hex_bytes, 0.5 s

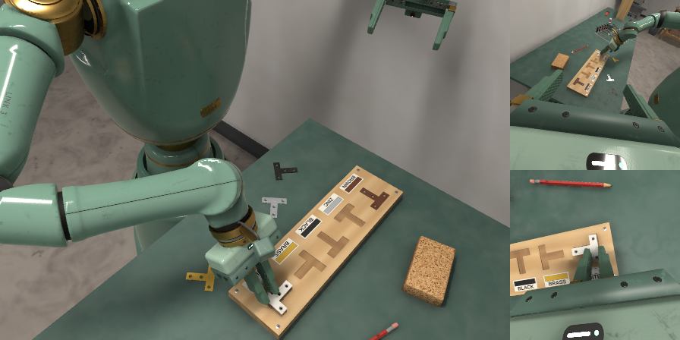R 20 636 319, 37 87 -32, -66 0 -75, 13. L 276 404 714, -40 40 -83, -91 -3 42, 110. Camera 676, 0 74 68, 100 0 0

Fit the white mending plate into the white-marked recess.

7F780F83F800800800EC8800800800800800800000
